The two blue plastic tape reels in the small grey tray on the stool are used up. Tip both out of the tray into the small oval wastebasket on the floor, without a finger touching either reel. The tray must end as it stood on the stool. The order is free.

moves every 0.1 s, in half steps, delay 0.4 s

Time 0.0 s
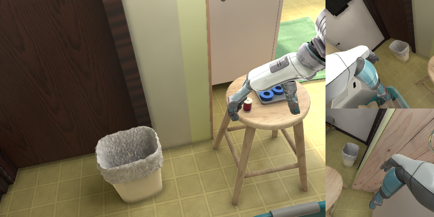C543 R560625531500600501400500508119t521486652i530630654m506630655e667595609 L544630378499600500600501491119t521514652i530370654m506370654e655650372

hold
Lt500502500i500497499m500499500
Lt500510496i500488494m500493496
Lt499519490i500478486m500483489
Lt501524485i500475480m500479486
Lt499521484m500481485
Lt501513488i500491491m500490490
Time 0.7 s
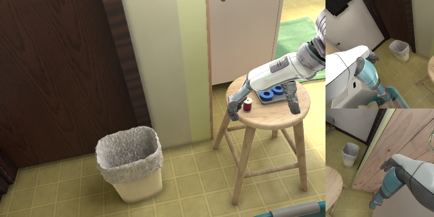C543 R560625531500600501400500508119t521486652i530630654m506630655e667595609 L544630378499600500600501491119t521517651i530367652m506368654e655650372

Lt499506493i500495495m500491491
Lt497502497
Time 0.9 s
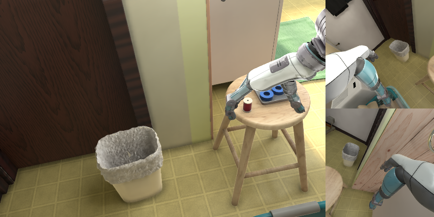C543 R560625531500600501400500508119t521486652i530630654m506630655e667595609 L544630378499600500600501491119t521532643i530351642m506354645e655650372

Lt500500498i500501500m500499499
L503502506t501496502i500506506m500506506
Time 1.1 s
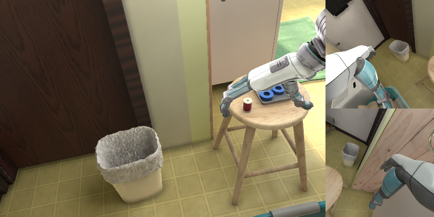C543 R560625531500600501400500508119t521486652i530630654m506630655e667595609 L544630378499600500600501491119t521544632i530342633m506345635e655650372

L506504516t502493507i500510509m500509509
L513510532t501490510i500511510m500511510
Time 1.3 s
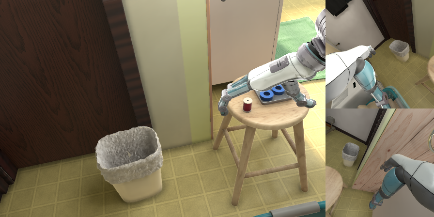C543 R560625531500600501400500508119t521486652i530630654m506630655e667595609 L544630378499600500600501491119t520545631i530341631m506341632e655650372

L520514552499498501500t500489509i500511509m500511509e529502493
L528522572497494500500t500488507i500506504m500506504e537504490
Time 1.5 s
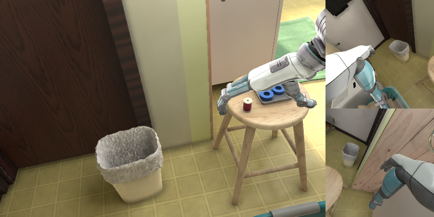C543 R560625531500600501400500508119t521486652i530630654m506630655e667595609 L544630378499600500600501491119t521544631i530343633m506342634e655650372

L536526587494492500500t500491505i500506504m500505504
L536528597494492500500m500504503e535506514
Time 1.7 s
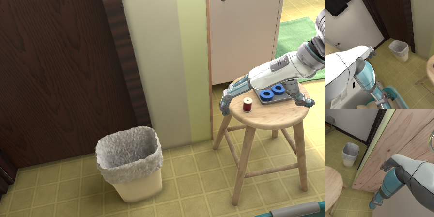C543 R560625531500600501400500508119t521486652i530630654m506630655e667595609 L545631381499600500600501491119t521538637i530350640m506349641e656651373

L539528600493492501500t500503500i500502501m500501500e531502507
R500500500 L538528598493492501500t500499500i500507503m500504501e526506522
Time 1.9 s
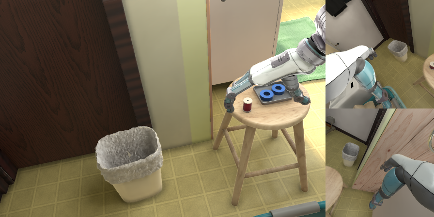C543 R560625531500600501400500508119t521486652i530630654m506630655e667595609 L549634391499600499600501494119t521529643i530356644m506355645e660651372

L538528598492492500500t500506496i500501501m500501501e515504516
L538528598492492500500t500501498e507502510
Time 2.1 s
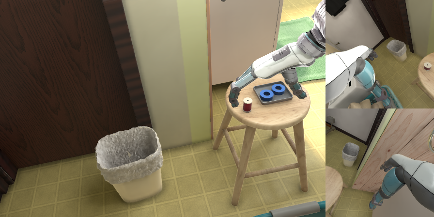C543 R560625531500600501400500508119t521486652i530630654m506630655e667595609 L552636399499600497600501496119t522525645i530358646m506357647e664652374

L538530598491492502500t500498501e503504519
L539530600493492501500t500491504i500503501m500502500e492504515
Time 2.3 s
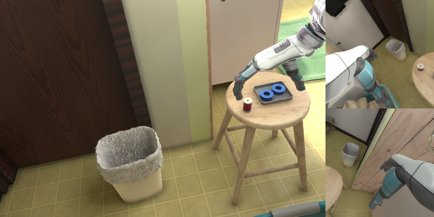C543 R560625531500600501400500508119t521486652i530630654m506630655e667595609 L556639409499600493600501499119t522527645i530360647m506358647e667653376

L538528598493492501500t500499501i500499500m500500499e490504528
L536528597494490500500t500499500i500501500m500501500e500506551
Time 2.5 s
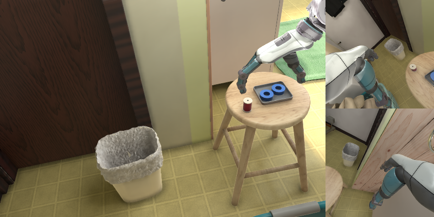C543 R560625531500600501400500508119t521486652i530630654m506630655e667595609 L560642419499599490600501503119t522529643i530360647m506359648e668653377

L538530598496490498500t500502500i500498499m500499500e512510570
L538528598497492500500m500499500e515508570
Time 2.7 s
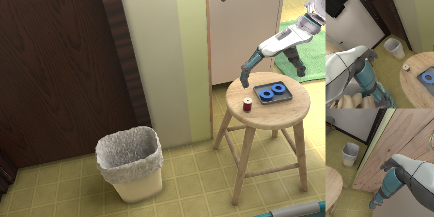C543 R560625531500600501400500508119t521486652i530630654m506630655e667595609 L564646429499599487600502506119t522525645i530360647m506359648e668653379

L538530598497494500500e518508567
L534526588500496500500e517504560
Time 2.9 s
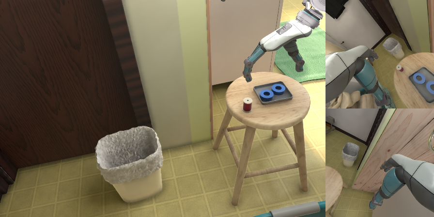C543 R560625531500600501400500508119t521486652i530630654m506630655e667595609 L568649439499599484600502510119t522524645i530360648m506360648e667654384

L529522576e516502550
L523516558e513500535
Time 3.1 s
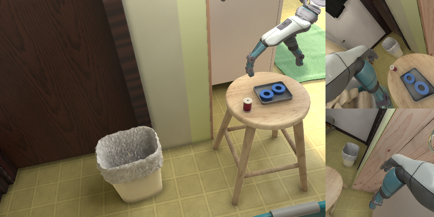C543 R560625531500600501400500508119t521486652i530630654m506630655e667595609 L572652450500598483599503513119t521525646i530360647m506359648e669655391

L515512538
L506506519
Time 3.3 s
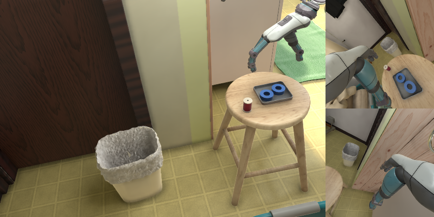C543 R560625531500600501400500508119t521486652i530630654m506630655e667595609 L576655459500598482599503515119t521525646i530359647m506359648e671655398

L503502506
hold
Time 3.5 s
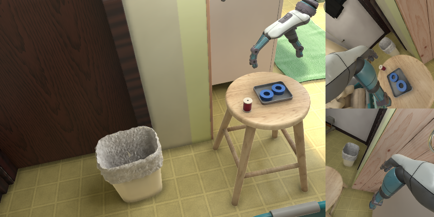C543 R560625531500600501400500508119t521486652i530630654m506630655e667595609 L578657466500598482599503515119t521525646i530359647m506359648e672655402

L500500500
hold
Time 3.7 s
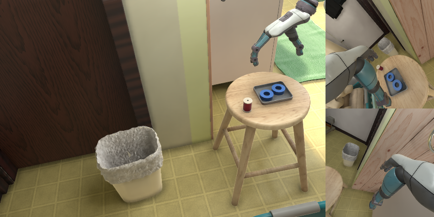C543 R560625531500600501400500508119t521486652i530630654m506630655e667595609 L579657468500598482599503515119t521525646i530359647m506359648e673655403

R500506500e502512496 L500506500
R500518500e503534492 L501518499e500516500
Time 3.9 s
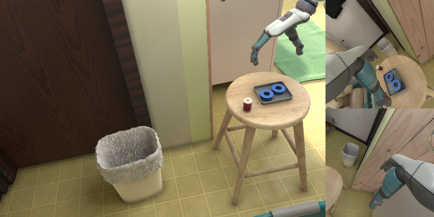C543 R560625531500600501400500508119t521486652i530630654m506630655e667595609 L579657468500598483599503515119t521525646i530359647m506359648e673655404

R501534499e503556486 L501532499e501530499
R500546500e505568485 L500546500e503538500
R500556500e506572483 L500556500e507542499
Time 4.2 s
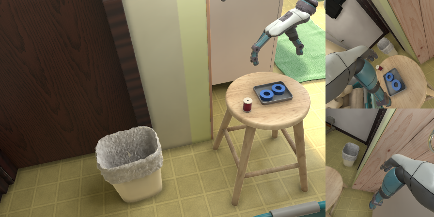C543 R560625531500600501400500508119t521486652i530630654m506630655e667596609 L579657469500598483599503515119t521525646i530359647m506359648e673655404

R500556500e505570485 L500556500499500499500e506544497
R500550500e502564487 L500548500e503542500
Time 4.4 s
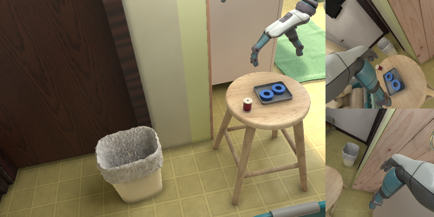C543 R560627531500600500400500508119t521486652i530630654m506630655e668601607 L580660468500598483599502515119t521525646i530359647m506359648e673658403

R500542500500500500500e499556490 L500540500e499542499
R500542500e499556493 L500542500e489542488
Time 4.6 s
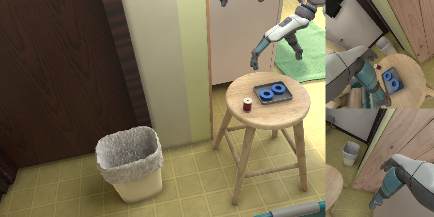C543 R560635531501600500400501508119t521486652i530630654m506630655e669609606 L579667468500598483599502515119t521525646i530359647m506359648e674663403

R500542500e498556491 L500544500e484542485
R499540499e498556491 L500542500e485544489
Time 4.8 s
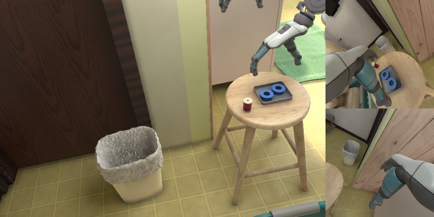C543 R560640531501600500400500509119t521486652i530630654m506630655e669616604 L579672468501598482599502515119t521525646i530359647m506359648e674667403

R500540500e498560491 L500540500e478544485
R499534501e496560490 L499534501501500501500e477546486
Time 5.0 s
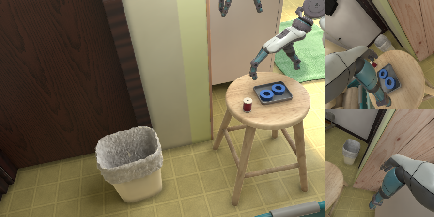C543 R560643531501600500400501508119t521486652i530630654m506630655e669621604 L580676468501598482599502515119t521525646i530359647m506359648e673672402

R500522500e492554491 L497522500e482540498
Re493534490 L497506500
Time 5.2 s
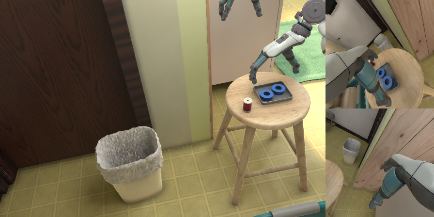C543 R560648531501600500400501508119t521486652i530630654m506630655e669627603 L580680468501598482599502515119t521525646i530359647m506359648e672676401

hold
hold
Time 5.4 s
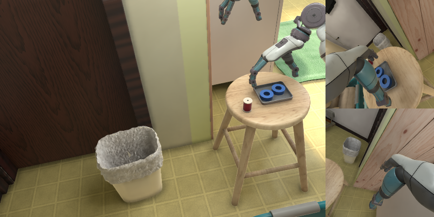C543 R560652531501600500400501509119t521486652i530630654m506630655e669634602 L580685468501598482599502515119t521525646i530359647m506359648e669681399

hold
hold
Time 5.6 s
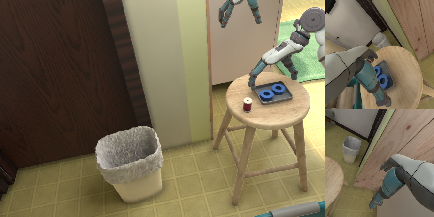C543 R560654531501600500400501508119t521486652i530630654m506630655e668638601 L579686468500598483599503515119t521525646i530359647m506359648e668684400

hold
R500500500 L499506499
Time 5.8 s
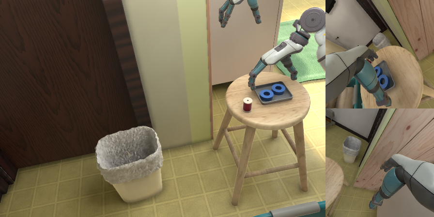C543 R560653531501600500400500509119t521486652i530630654m506630655e668638601 L579686468500598483599503515119t521525646i530359647m506359648e668684400

L497510497
L497512497500498500500
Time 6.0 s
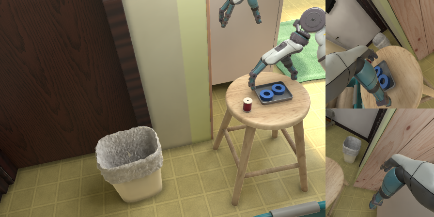C543 R560654531501600500400501509119t521486652i530630654m506630655e668638601 L579686468500598483599502515119t521525646i530359647m506359648e668684400

L497510494
L496510496
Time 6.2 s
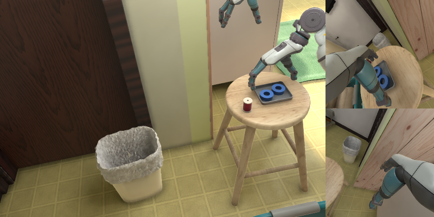C543 R560654531501600500400501509119t521486652i530630654m506630655e668638601 L579686468500598483599502515119t521525646i530359647m506359648e668684400

L497512497
L499512499
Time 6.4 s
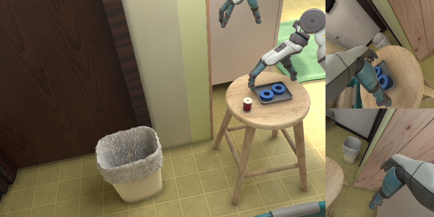C543 R560653531501600500400501509119t521486652i530630654m506630655e668638601 L579688468500598483599502515119t521525646i530359647m506359648e668684399

L500512500
L500512500
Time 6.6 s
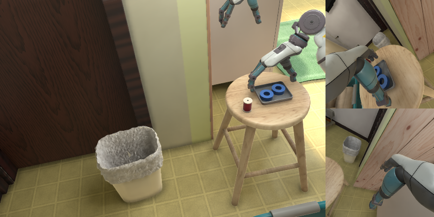C543 R560653531501600500400501509119t521486652i530630654m506630655e668638601 L578688467500598483599502516119t521525646i530359647m506359648e669684399

L500512500
L500512500
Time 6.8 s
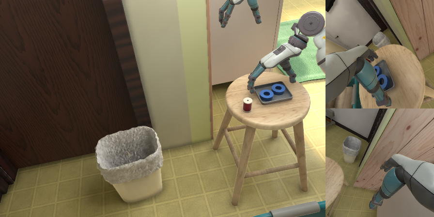C543 R560653531501600500400501509119t521486652i530630654m506630655e668638601 L578690467500598483599502516119t521525646i530359647m506359648e669684398

L500512500
L500512500
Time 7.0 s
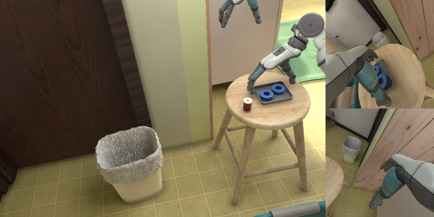C543 R560653531501600500400501509119t521486652i530630654m506630655e668638601 L578691467500598483599502515119t521525646i530359647m506359648e670684398

L500510500
L500510500
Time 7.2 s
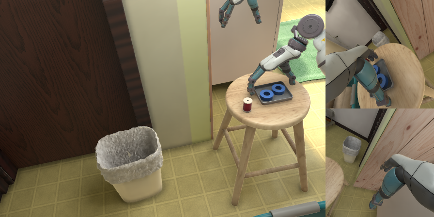C543 R560653531501600500400501509119t521486652i530630654m506630655e668638601 L578692467500598483599502515119t521525646i530359647m506359648e670684398

L500512500
L500512500
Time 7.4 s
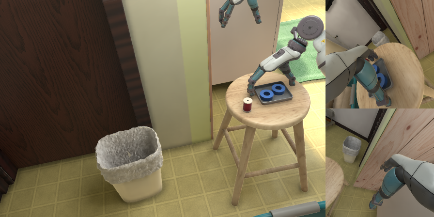C543 R560653531501600500400501509119t521486652i530630654m506630655e668638601 L578694467500598483599502516119t521525646i530359647m506359648e671684397

L500500500t500499500
hold
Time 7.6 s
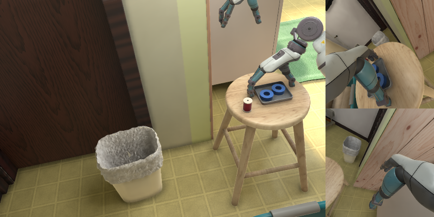C543 R560653531501600500400501509119t521486652i530630654m506630655e668638601 L578694467500598483599502516119t521525646i530359647m506359648e671684397

hold
hold
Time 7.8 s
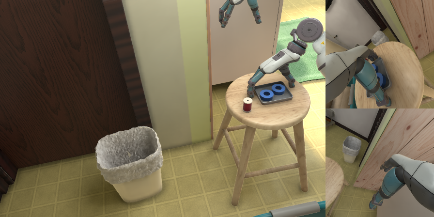C543 R560653531501600500400501509119t521486652i530630654m506630655e668638601 L578695467501599483599502516119t521526646i530359647m506359648e671684397

hold
hold
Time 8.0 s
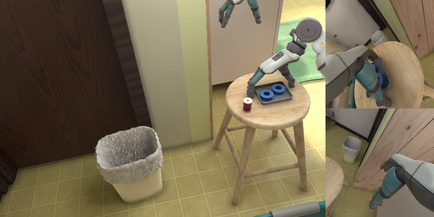C543 R560654531501600500400501509119t521486652i530630654m506630655e668638601 L578695467501599483599502516119t521525646i530359647m506359648e671684397

L501496499499500501500t500498501i500501501m500501501
L501494499t500495503i500505503m500505503
